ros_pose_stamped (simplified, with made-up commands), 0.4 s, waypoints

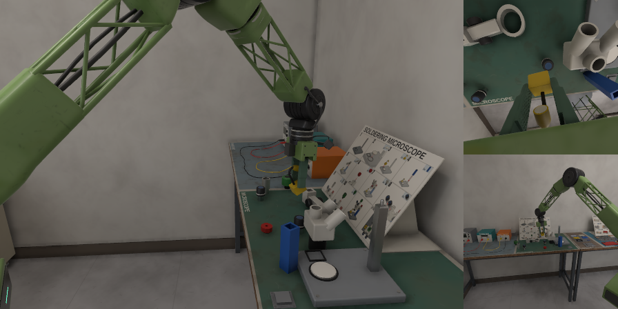R 917 73 143, -9 -5 -100, -34 -94 8, 35. Base. Camera 307 -531 498, 51 81 -29, 84 -54 -2
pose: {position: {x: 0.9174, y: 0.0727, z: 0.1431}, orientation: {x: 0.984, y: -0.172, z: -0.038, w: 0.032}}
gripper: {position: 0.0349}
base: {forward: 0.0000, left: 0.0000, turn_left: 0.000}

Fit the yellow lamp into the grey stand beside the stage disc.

pose: {position: {x: 0.8828, y: 0.0071, z: 0.1627}, orientation: {x: 0.904, y: -0.424, z: -0.015, w: -0.053}}
gripper: {position: 0.0217}
